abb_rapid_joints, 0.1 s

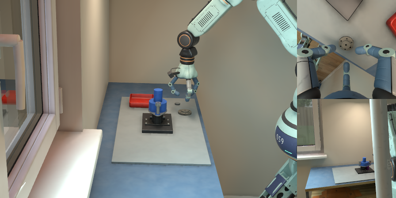R joints 41 26 106 9 40 53, 341 -318 84, 0 -1 -100, -18 -98 1, 52, tips 0 -38 140, 28 16 133, -28 16 134. Torso joints 241. Base. Camera 1174 1484 781, -33 -88 -34, -94 34 3
MoveAbsJ [41.2,26.5,106.2,9.0,40.4,52.7], vmax, fine, tool0;
g_MoveTo 51.9;
Set_thumb [0.0,-37.6,139.5];
Set_index [27.6,15.9,133.1];
Set_middle [-28.0,16.2,134.0];
Set_torso [240.8];
Set_base [0.0,0.0,0.0];

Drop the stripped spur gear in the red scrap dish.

MoveAbsJ [41.2,28.0,106.9,9.5,38.5,45.3], vmax, fine, tool0;
g_MoveTo 43.7;
Set_thumb [0.0,-31.2,137.7];
Set_index [23.7,13.9,131.1];
Set_middle [-24.0,14.2,131.4];
Set_base [0.0,0.1,0.0];
